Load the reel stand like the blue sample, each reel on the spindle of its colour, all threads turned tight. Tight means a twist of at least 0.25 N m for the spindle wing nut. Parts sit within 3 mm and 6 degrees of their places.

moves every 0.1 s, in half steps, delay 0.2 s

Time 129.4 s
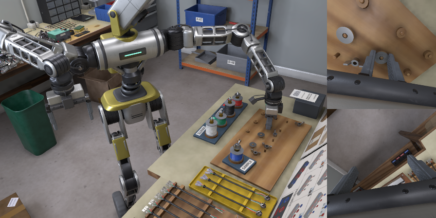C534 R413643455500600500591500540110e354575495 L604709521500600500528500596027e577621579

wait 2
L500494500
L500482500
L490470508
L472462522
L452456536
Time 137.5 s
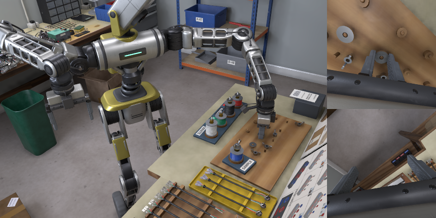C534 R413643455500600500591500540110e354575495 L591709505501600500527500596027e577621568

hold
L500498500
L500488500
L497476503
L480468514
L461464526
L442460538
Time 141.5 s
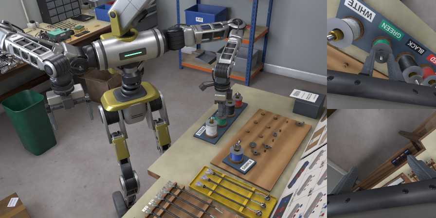C534 R413643455500600500591500540110e354575495 L551695531501600500527500596027e575620596

L504500499
hold
L500502500
L500504500
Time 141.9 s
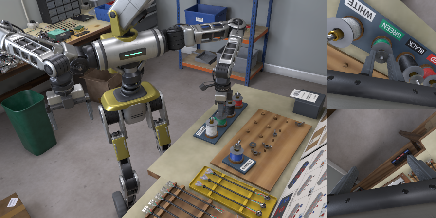C534 R413643455500600500591500540110e354575495 L551695530500600500527500596027e575620595

hold
hold
L500502500500500500515
hold
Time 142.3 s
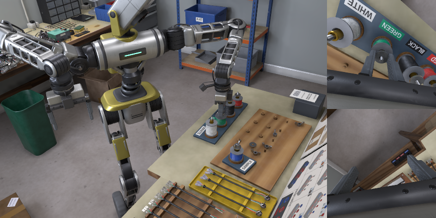C534 R413643455500600500591500540110e354575495 L551695530500600500527500596027e575620596

hold
hold
L500492500
L503472497
L512458482
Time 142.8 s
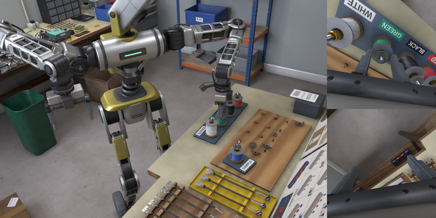C534 R413643455500600500591500540110e354575495 L551695531500600500527500596042e575620595

Re500498500 L532464451e508478465
L550482425
L560504410
L560522410
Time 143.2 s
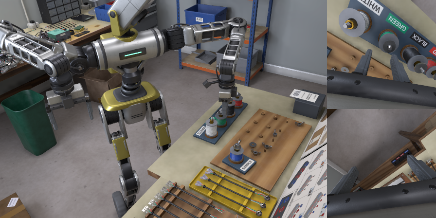C534 R413643455500600500591500540110e354575495 L556688523500600500527500596042e576618593

L558534411
L557542414e496502412
L554546419e491510416
L550546429e487518423
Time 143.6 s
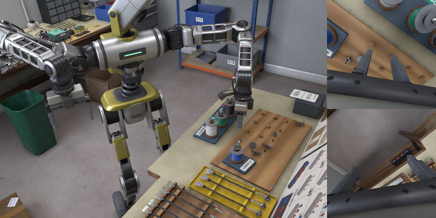C534 R413643455500600500591500540110e354575495 L568692506500600500527500596042e577616574

L535540448e487518439
L522530468
L511516485
L503506497498500501500
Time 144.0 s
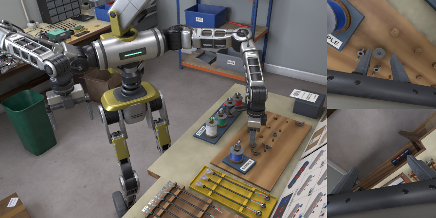C534 R413643455500600500591500540110e354575495 L578701491500600500527500596042e575618557

hold
hold
L500512500
L501524502
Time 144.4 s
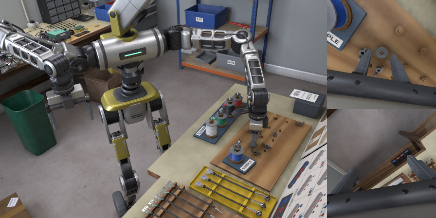C534 R413643455500600500591500540110e354575495 L579703489500600499527501596042e574620555

L499528503
L498522501
L500512500
hold
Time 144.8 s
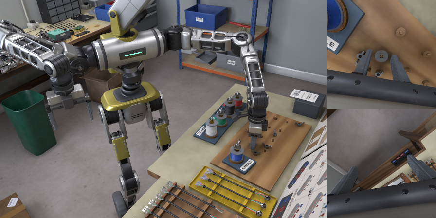C534 R413643455500600500591500540110e354575495 L579708489500600499527501596042e574621555

hold
hold
L500500500500500500460
L500500500500500500460
L500500500500500500463
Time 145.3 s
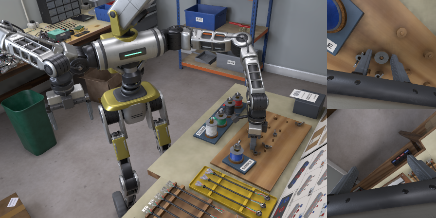C534 R413643455500600500591500540110e354575495 L579709489500600499527501596042e574622554

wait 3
L500492500
L500482500
L490470506
L470462516
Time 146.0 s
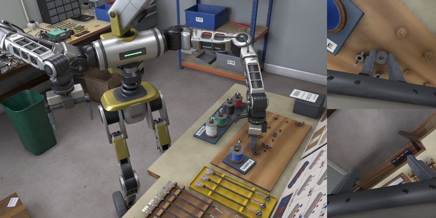C534 R413643455500600500591500540110e354575495 L579708490500600499527501596027e574622554

L451456528
L433452539
L425450544
L423450545
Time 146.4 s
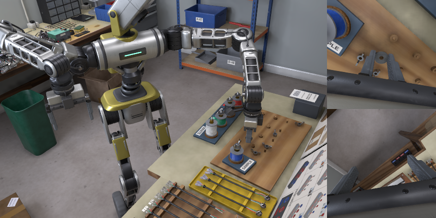C534 R413643455500600500591500540110e354575495 L573700493500600499527501596027e575618560

L420452544
L419454544e501482525
L420458544e500482517
L424462542e501486513
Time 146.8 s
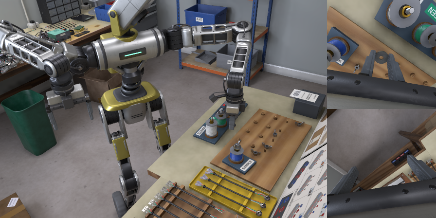C534 R413643455500600500591500540110e354575495 L556690502500600499527501596027e577614569

L440478534e500492506
L463502521e499498498
L482514509
L494508502
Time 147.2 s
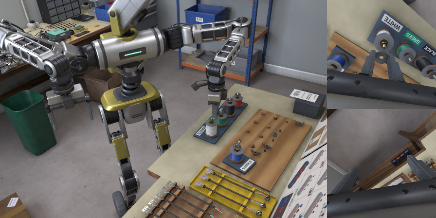C534 R413643455500600500591500540110e354575495 L540682511500600499527501596027e577611572

hold
hold
L500504500
L500508500
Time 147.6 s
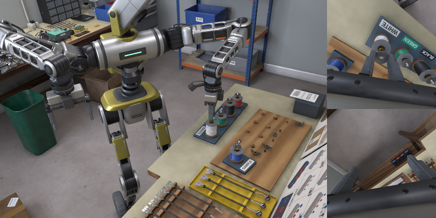C534 R413643455500600500591500540110e354575495 L538684512500600499527501596027e577611571

L500510500
L500510500
L500512500
L500512500
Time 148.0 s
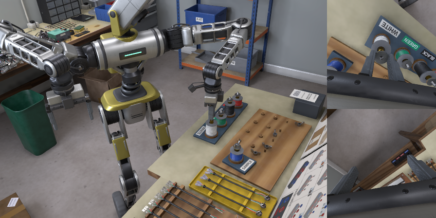C534 R413643455500600500591500540110e354575495 L538685512500600500527501596027e577612571

L500512500
L500510500
L501510497
L503510497
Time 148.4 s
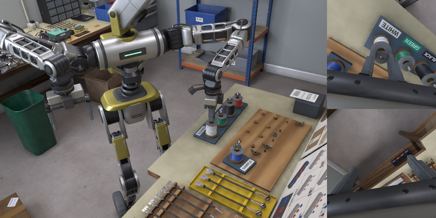C534 R413643455500600500591500540110e354575495 L538688512500600500527501596027e577613570

L502508499
L501504504
hold
L498506505
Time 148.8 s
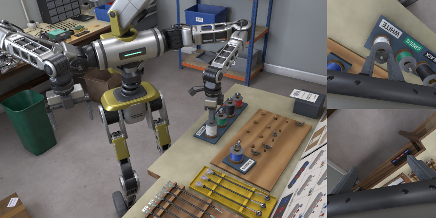C534 R413643455500600500591500540110e354575495 L538689512500600499528501596027e577613570

L497506503
L494506500
L495504498
L500500496
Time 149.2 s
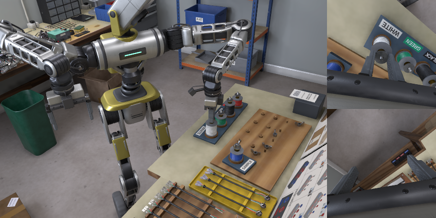C534 R413643455500600500591500540110e354575495 L538689512500600499527501596027e577613570

L503498497
L504498499
L504500500
L501502502
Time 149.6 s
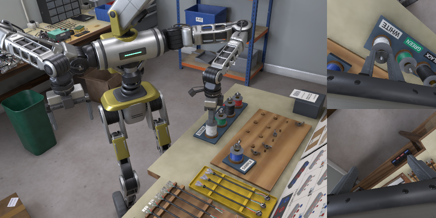C534 R413643455500600500591500540110e354575495 L538690512500600500527500596027e577613569

L498504501
L498504501
hold
hold
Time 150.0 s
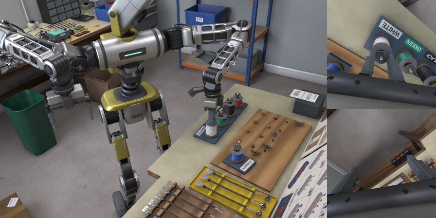C534 R413643455500600500591500540110e354575495 L538690512500600499527501596027e577614570

L500502500500500500515
hold
hold
hold
L504492499500502500500
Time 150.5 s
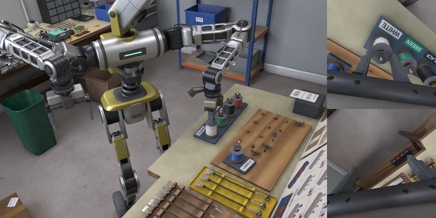C534 R413643455500600500591500540110e354575495 L538690512500600499527501596042e577614570

L507476495
L521470481501506502500
L546482463501512504500
L563498448501516504500
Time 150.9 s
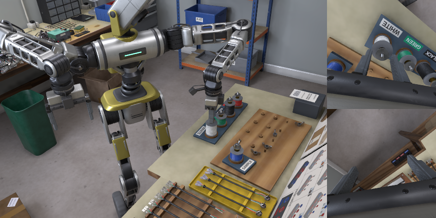C534 R413643455500600500591500540110e354575495 L539687511500600499529501596042e577613570

L569512439501516504500e495498465
L571522438502516506500e493504453
L571528440502518506500e491512450
L571532440501518504500e489514449
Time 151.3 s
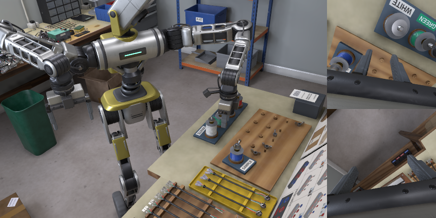C534 R413643455500600500591500540110e354575495 L553687500496600501539500592042e576612566

L569534441501518502500
L566536442501516502500
L563536446501516504500
L554534456503514503500
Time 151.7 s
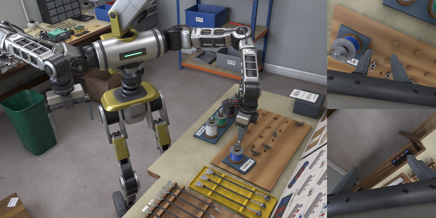C534 R413643455500600500591500540110e354576495 L568695487493600504551500586042e574615555

L537528468503510501500
L521520483500506500500
L510510492
hold
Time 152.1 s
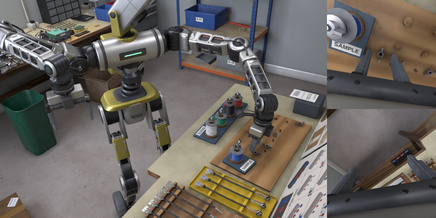C534 R413643455500600500591500540110e354576495 L578701478491599507559500581042e568622542

hold
hold
L500516500500502500487
L500534500
L500536500500502500500
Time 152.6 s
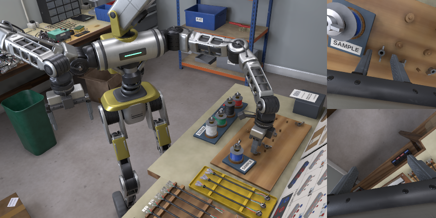C534 R413643455500600500591500540110e354576495 L579702478491599506559500581042e568623541

L500528500
L500514500
hold
hold
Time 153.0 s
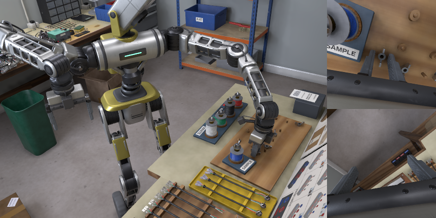C534 R413643455500600500591500540110e354576495 L579709478491599506560500580029e566627539

L500500500499500498471
hold
hold
hold
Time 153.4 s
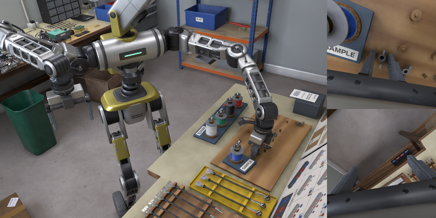C534 R413643455500600500591500540110e354576495 L579709478492600506560500580016e566627539

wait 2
L500496500
L497478503
L492456507500498500500
L476438522501496502500
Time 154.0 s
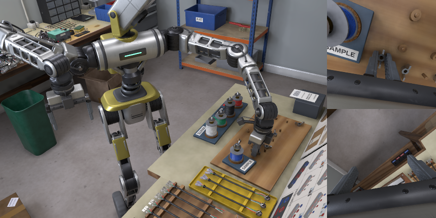C534 R413643455500600500591500540110e354576495 L578709478492600506560500580016e567627539

L457430538501494502500
L440432551500494500500e526448563
L433440558502494499500
L428450562503494501500
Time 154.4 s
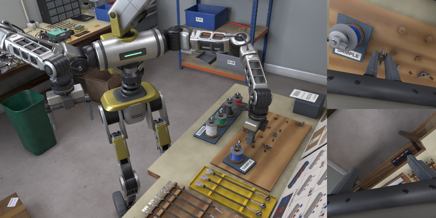C534 R413643455500600500591500540110e354576495 L572695484492600505558501582016e571619548

L425458566501494502500
L423462566501494502500
L421466567501494502500
L423474566503494501500
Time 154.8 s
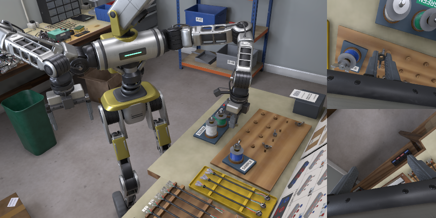C534 R413643455500600500591500540110e354575495 L558685496492600505554500584016e575612561

L429484560503494501500
L449502541501496502500e500494517
L474516523e500500506
L490514508
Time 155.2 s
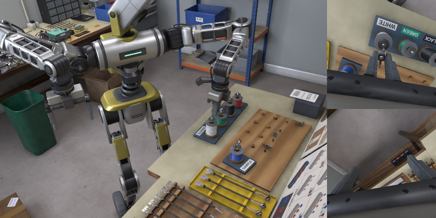C534 R413643455500600500591500540110e354575495 L540680511491600505550500586016e576611571

hold
hold
hold
hold
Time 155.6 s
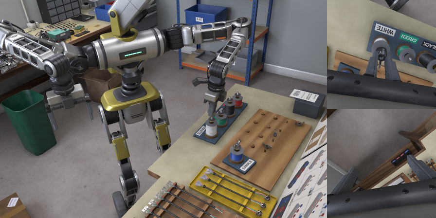C534 R413643455500600500591500540110e354575495 L538682512491599505550501587016e577611572

L500504500
L500508500
L500510500
L500508500
L500508500
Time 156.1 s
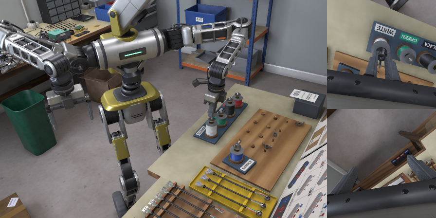C534 R413643455500600500591500540110e354575495 L538683512491599505550500587016e577611571

L500508500
L500508500
L500508500
L500508500
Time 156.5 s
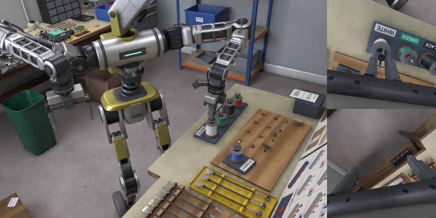C534 R413643455500600500591500540110e354575495 L538685512491599505550501587016e577612571

L500506500
L500504500
L500508500
L500510500
L500500500
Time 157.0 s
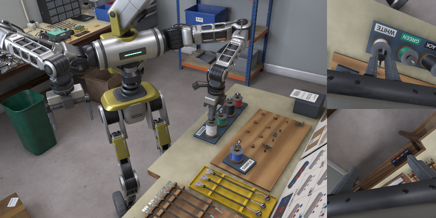C534 R413643455500600500591500540110e354575495 L538686512491599505550501587016e577613571

hold
hold
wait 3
L500500500500516500500
L500500500500532500500
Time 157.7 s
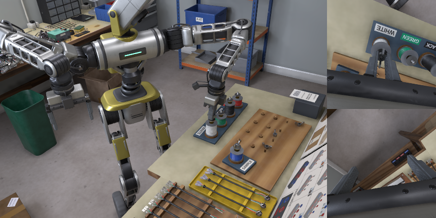C534 R413643455500600500591500540110e354575495 L538686512491599505550500587016e577613571

L500500500500538500500
L500500500500538500500
L500500500500540500500
L500500500500540500500
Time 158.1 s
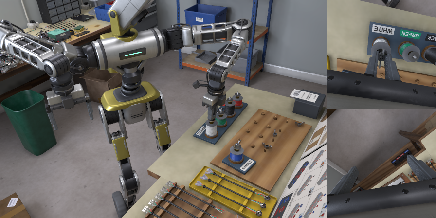C534 R413643455500600500591500540110e354575495 L538686512492599506565500576016e577613570

L500500500500538500500
L500500500500538500500
L500500500500538500500e498492490
L499500498500538500500
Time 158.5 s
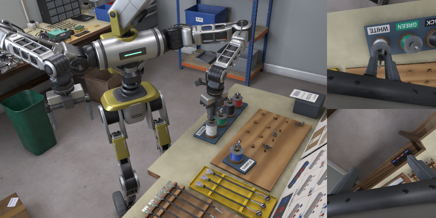C534 R413643455500600500591500540110e354575495 L538686512494599508585500553016e576613568

L499500498500540500500
L499500498500536500500
L499500498500522500500
hold
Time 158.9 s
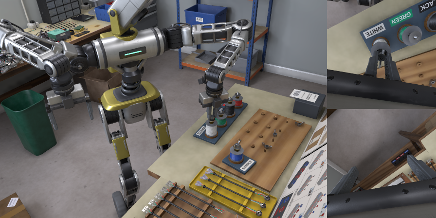C534 R413643455500600500591500541110e354574494 L538686513497599510596500526016e576612566

hold
L499500498500500500511
hold
hold
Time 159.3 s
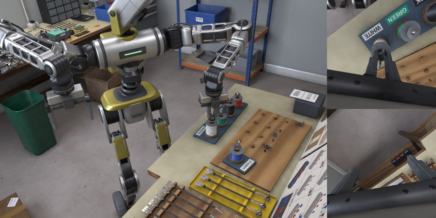C534 R413643455500600500591500540110e354574494 L538686513498599510599500517016e576612566

hold
L501498502
L500488500
L500476500
L505468502496500500500
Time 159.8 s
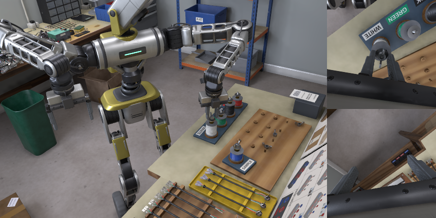C534 R413643455500600500591500540110e354574494 L538686512498599510599500516027e576612566

L514468503490500497500
L526484505488500496500
L534504504486500497500
L525508503
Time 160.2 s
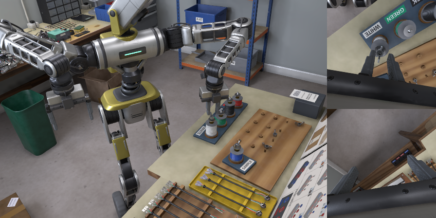C534 R413643455500600500591500540110e354574494 L539681513498600508599500516027e576610570

hold
hold
hold
L500500500500500500473
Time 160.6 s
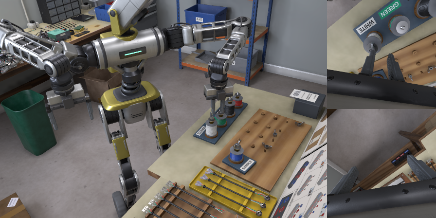C534 R413643455500600500591500540110e354574494 L544680513500600500599500516027e577612576

hold
hold
hold
hold
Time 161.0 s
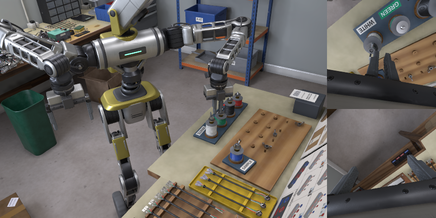C534 R413643455500600500591500540110e354574494 L544680513500600500599500516000e577612576

L500506500
L500512500498498501500
L500516500498492501500
L499514496500486500500
L493508477500484500500
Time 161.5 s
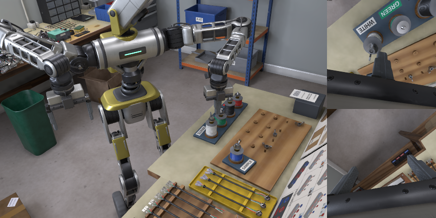C534 R413643455500600500591500540110e354574494 L544682513500600500599500517000e577612576

L485504461500484500500
L469502465500484500500e492484445
L454500481500484500500e490486452
L450498504500484500500
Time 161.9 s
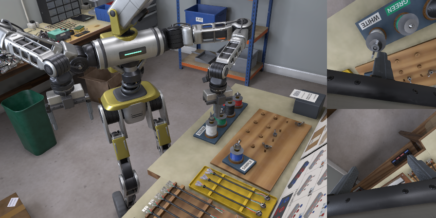C534 R413643455500600500591500540110e354574494 L543684509500600500596500528000e577612570

L456498526500484500500
L476500544498484501500
L497500553500484500500
L522500545500484500500
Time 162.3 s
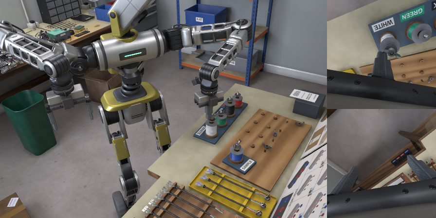C534 R413643455500600500591500540110e354576495 L533684509500600500592500539000e576611564

L541502529500484500500
L550502508503484501500
L550500485502482499500
L532500462500482500500
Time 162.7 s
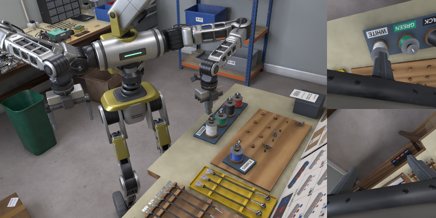C534 R413643455500600500591500540110e354576495 L537684518500600499586500550000e577613576

L513500450499484498500
L489500450499484498500
L468500461500484500500e493484443
L453500479498484501500
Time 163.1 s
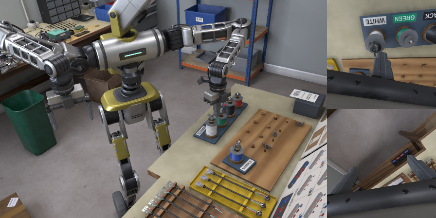C534 R413643455500600500591500540110e354576495 L544684512500600500579500561000e577613573

L450500504498484501500
L460502530500484500500
L475502546500484500500
L498502550500484500500
